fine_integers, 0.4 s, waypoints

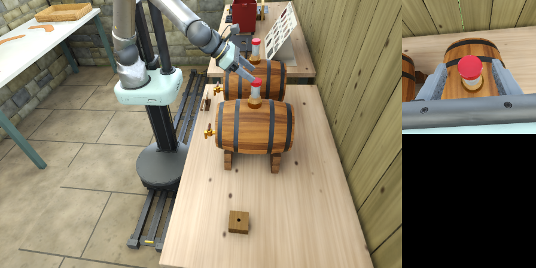R 301 596 412, -1 77 -64, 100 1 0, 62. Base. Camera 1079 591 868, -70 -18 -69, -16 98 -10
30123,59589,41246,-16926,-17062,-7853,6211,0,0,0

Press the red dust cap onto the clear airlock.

30127,55130,47038,-16943,-17085,-7836,6211,1,0,0
